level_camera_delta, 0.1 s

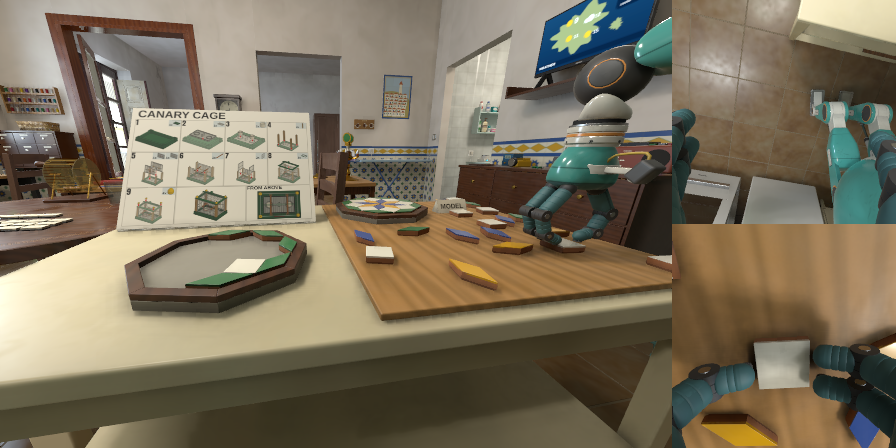R 366 134 366, -2 100 1, -100 -2 -9, 39, tips 0 -28 129, 12 27 131, -12 27 131. L -401 -112 -21, 1 100 0, 95 0 32, 126, tips 0 75 145, 12 -74 147, -12 -74 147. Base. Head -19 16. Camera 156, 0 27 96, 100 0 0

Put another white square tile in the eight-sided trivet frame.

R500503499500500500501t500500500i500500500m500500500 L500500500 B500500500 E501500
